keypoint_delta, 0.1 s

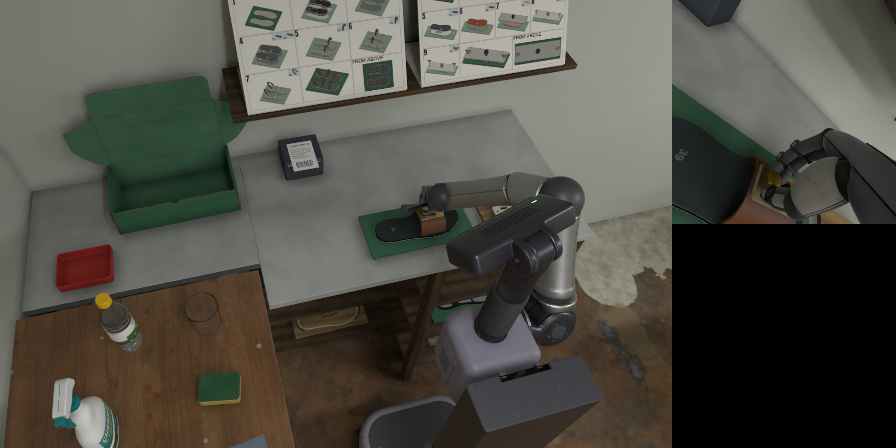R 266 1181 930, 0 100 0, 5 0 100, 11, tips 13 27 104, 20 52 105, 5 50 105, -8 34 48. Base. Camera 1274, 1 80 60, 100 -2 0

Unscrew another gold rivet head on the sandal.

R500500499511499513488499486t500509497i499495498m500495498r500501499 B500500500
